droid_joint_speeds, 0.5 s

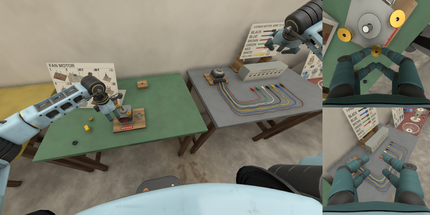R joints 102 82 -81 96 -136 86 -29, 522 -609 1239, 47 -67 -57, -82 -58 0, 28, tips 18 -22 131, 19 22 131, -19 22 131, -19 -23 131. L joints 68 44 -76 96 -105 90 -100, 491 192 939, 0 0 -100, -87 -50 0, 19, tips 19 18 130, 19 -17 130, -19 -6 127, -19 6 126. Torso joints 752. Base. Camera 127 -14 1445, 60 -10 -79, -17 -99 0

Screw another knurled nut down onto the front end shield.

[0.00, 0.00, 0.00, 0.00, 0.00, 0.00, 0.00, 0.75, 0.000, 0.000, 0.000, 0.000, 0.000, 0.000, 0.000, 0.000, 0.000, 0.000, 0.000, 0.000, 0.05, -0.03, -0.05, -0.08, 0.03, -0.02, -0.88, 0.95, 0.000, 0.027, 0.009, 0.000, -0.036, 0.015, 0.000, -0.015, 0.007, 0.000, 0.014, 0.007, 0.000, 0.000, 0.000, 0.000]
